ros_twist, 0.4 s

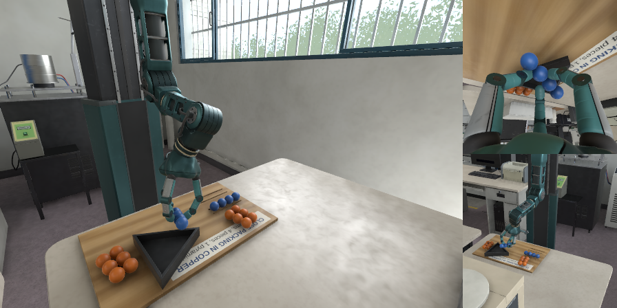R 300 -165 68, 13 -37 -92, 97 -16 20, 28, tips 0 -22 151, 20 12 152, -18 11 150. Base. Camera 656 -467 396, -51 79 -35, 84 55 1

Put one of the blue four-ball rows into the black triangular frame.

twist: {linear: {x: 0.035, y: -0.146, z: 0.012}, angular: {x: -0.17, y: 0.76, z: 0.66}}
gripper: {position: 0.013}
thumb: {thumb_x: 0.000, thumb_y: 0.000, thumb_z: 0.000}
index: {index_x: 0.000, index_y: 0.000, index_z: 0.000}
middle: {middle_x: -0.001, middle_y: 0.003, middle_z: -0.001}
cmd_vel: {linear: {x: 0.000, y: 0.000}, angular: {z: 0.000}}
